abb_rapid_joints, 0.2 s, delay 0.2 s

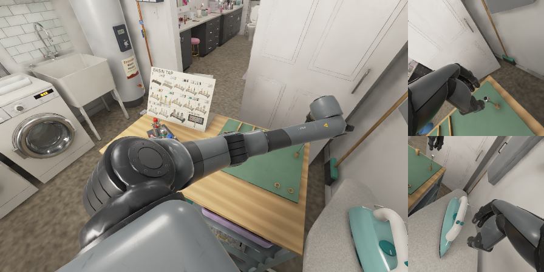R joints 12 46 -12 130 37 -87 30, 527 -239 1108, 0 0 -100, 98 18 0, 34, tips 17 21 123, 26 72 125, 6 72 125, -15 72 121. L joints 53 20 -29 56 14 -69 47, 778 198 1044, 1 1 -100, -95 -30 -1, 32, tips 17 -22 124, 26 -71 125, 6 -71 125, -13 -40 67. Torso joints 788. Base. Head 54 45. Camera 99 64 1546, 42 57 -71, 81 -59 0
T_ROB_R: MoveAbsJ [12.1,46.2,-12.2,130.3,36.6,-86.6,29.8], vmax, fine, tool0;
T_ROB_R: g_MoveTo 34.1;
T_ROB_R: Set_thumb [16.6,21.5,123.4];
T_ROB_R: Set_index [25.8,72.1,124.8];
T_ROB_R: Set_middle [5.6,72.0,124.5];
T_ROB_R: Set_ring [-14.9,72.4,121.0];
T_ROB_L: MoveAbsJ [53.2,19.8,-29.4,56.3,14.5,-69.3,46.7], vmax, fine, tool0;
T_ROB_L: g_MoveTo 32.3;
T_ROB_L: Set_thumb [16.6,-22.3,123.9];
T_ROB_L: Set_index [25.7,-71.0,124.7];
T_ROB_L: Set_middle [5.6,-71.0,124.6];
T_ROB_L: Set_ring [-13.1,-40.4,66.6];
Set_torso [788.3];
Set_base [0.0,0.0,0.0];
Set_head [53.8,45.1];

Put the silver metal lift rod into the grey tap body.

T_ROB_R: MoveAbsJ [12.1,46.1,-12.1,130.3,36.7,-86.5,29.8], vmax, fine, tool0;
T_ROB_R: g_MoveTo 34.5;
T_ROB_R: Set_thumb [16.7,21.2,123.7];
T_ROB_R: Set_index [25.9,72.5,124.8];
T_ROB_R: Set_middle [5.6,72.2,124.1];
T_ROB_R: Set_ring [-15.0,72.5,121.0];
T_ROB_L: MoveAbsJ [53.1,19.4,-29.6,55.8,14.2,-68.8,46.9], vmax, fine, tool0;
T_ROB_L: Set_thumb [16.7,-22.4,123.9];
T_ROB_L: Set_index [26.0,-71.0,124.7];
T_ROB_L: Set_middle [5.6,-71.7,124.4];
T_ROB_L: Set_ring [-13.3,-40.4,66.7];
Set_head [53.9,45.1];
